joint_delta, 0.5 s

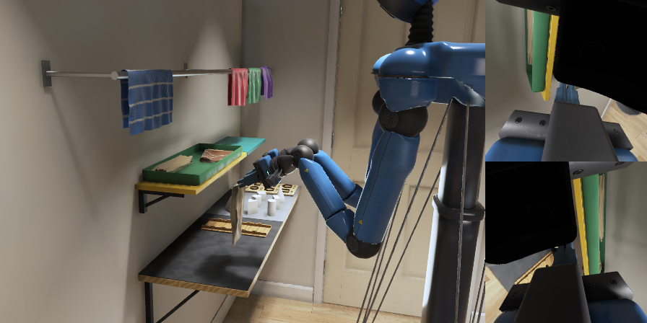R joints -18 -2 138 -13 -75 -78, 537 -121 1083, 88 5 -47, 47 -1 88, 3. L joints -39 7 126 -29 -78 -64, 540 -15 1081, 88 -9 -48, -48 1 -88, 3. Torso joints 686. Base. Camera 201 1339 1468, 24 -95 -22, -97 -25 2

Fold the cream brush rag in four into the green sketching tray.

R573561530567436437497 L472585473474456488497 B500500500
